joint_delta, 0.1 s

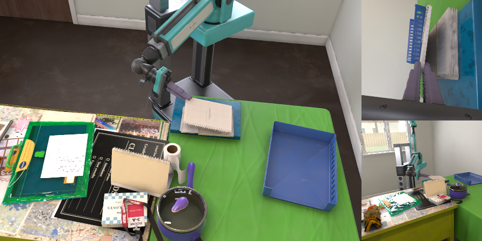R joints 81 72 20 76 -95 -20, 380 -426 93, 93 30 -21, -20 -7 -98, 6. Torso joints 557. Camera 1257 -1192 1174, -53 44 -72, 62 79 2

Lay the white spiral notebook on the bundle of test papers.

R500500500499500502526
